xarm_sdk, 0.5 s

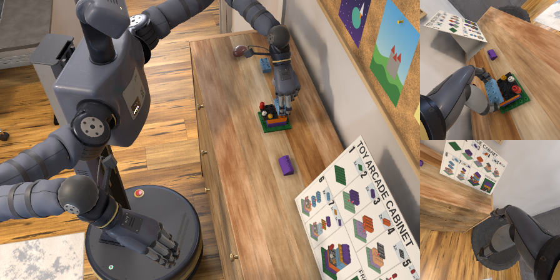R 337 -509 277, 0 0 -100, 100 0 0, 96, tips 15 -12 123, 21 106 124, 4 106 125, -13 107 122, -28 104 102. L 554 165 77, 4 0 -100, -39 92 -1, 57, tips 14 -11 124, 23 -83 125, 6 -83 125, -10 -43 56, -22 -42 51. Base. Camera 606 -930 1187, -17 62 -77, 97 22 -4
right.set_servo_cartesian([336.7, -509.3, 277.1, -180.0, 0.0, 90.0])
right.set_gripper_position(850)
right.move_thumb(14.9, -12.0, 123.1)
right.move_index(21.1, 105.6, 124.2)
right.move_middle(3.9, 106.3, 125.3)
right.move_ring(-12.6, 106.7, 121.6)
right.move_little(-28.2, 104.4, 102.2)
left.set_servo_cartesian([554.4, 164.7, 76.9, -179.3, 2.3, -157.2])
left.set_gripper_position(506)
left.move_thumb(13.8, -10.9, 124.2)
left.move_index(23.5, -82.8, 125.1)
left.move_middle(6.1, -83.1, 124.7)
left.move_ring(-9.8, -42.9, 55.9)
left.move_little(-21.8, -41.5, 50.8)
base.move(0.0, 0.0, 0.0)

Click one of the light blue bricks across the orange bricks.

right.set_servo_cartesian([337.0, -509.2, 276.8, -180.0, 0.0, 90.0])
left.set_servo_cartesian([554.8, 164.5, 75.3, -179.0, 3.1, -157.2])
left.set_gripper_position(374)
left.move_thumb(17.1, -53.8, 112.3)
left.move_index(22.5, -61.7, 121.5)
left.move_middle(5.3, -61.7, 119.3)
left.move_ring(-9.9, -43.0, 55.6)
left.move_little(-21.2, -41.7, 51.5)
